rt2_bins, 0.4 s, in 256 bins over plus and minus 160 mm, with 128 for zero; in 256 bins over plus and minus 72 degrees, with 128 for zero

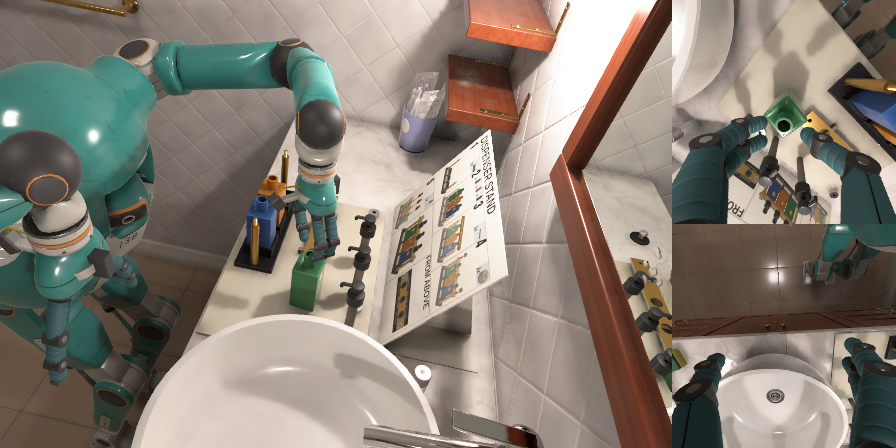R 283 -336 239, 0 0 -100, 0 100 0, 126, tips 0 -75 146, 12 74 147, -12 74 147. L 507 -52 166, 4 -5 -100, -65 76 -7, 36, tips 0 27 146, 12 -26 147, -12 -26 147. Base. Camera 583 -647 773, -5 73 -68, 98 18 12

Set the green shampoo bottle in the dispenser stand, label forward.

0 128 128 128 128 128 128 0 128 128 128 128 128 128 128 128 128 128 128 111 128 128 128 204 128 122 128 128 134 128 128 134 128 128 128 128
